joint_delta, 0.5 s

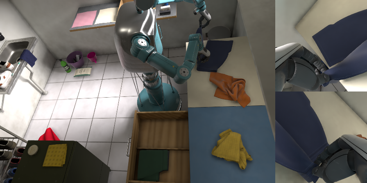R joints 65 30 -74 111 47 -96 78, 424 -91 913, -34 3 -94, 94 -8 -34, 1, tips 16 40 123, 22 55 125, 5 56 125. L joints 66 41 -57 111 61 -101 53, 447 184 993, -39 3 -92, -92 7 39, 0, tips 17 -43 123, 21 -57 125, 4 -54 124. Torso joints 337. Base. Camera 355 -1178 2121, -25 55 -79, 97 10 -24

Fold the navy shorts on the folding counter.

R509492501434528523480499t504537479i497474486m500487493 L525442483368472546409500t505466480i498527486m501510494
